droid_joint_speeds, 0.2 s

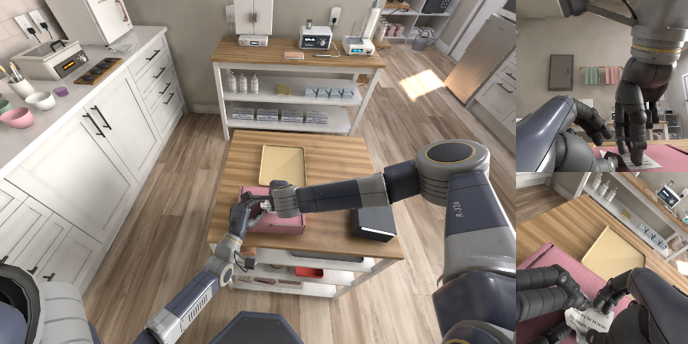R joints 16 80 -121 92 32 -60 106, 498 -23 884, 3 4 -100, 100 1 3, 26, tips 15 26 125, 24 67 126, 6 67 125, -10 40 66, -21 39 59. L joints -46 -12 16 77 18 35 20, 477 21 893, 71 -60 -38, -61 -24 -76, 20, tips 16 -28 125, 24 -63 126, 6 -62 125, -10 -40 66, -21 -39 60. Torso joints 654. Base. Head 4 50. Camera 109 5 1511, 64 5 -77, 7 -100 0

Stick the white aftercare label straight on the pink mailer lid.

[0.01, 0.03, 0.02, 0.03, 0.02, -0.01, -0.02, 0.72, 0.000, 0.000, 0.000, 0.000, 0.000, 0.000, 0.005, -0.004, -0.004, 0.000, 0.000, 0.000, 0.000, 0.000, 0.000, 0.01, -0.01, -0.02, 0.01, 0.01, 0.01, -0.01, 0.84, 0.000, 0.000, 0.000, 0.000, 0.000, 0.000, 0.000, 0.000, 0.000, 0.000, 0.000, 0.000, 0.000, 0.000, 0.000, 0.000, 0.000, 0.000, 0.00, 0.00, 0.00]
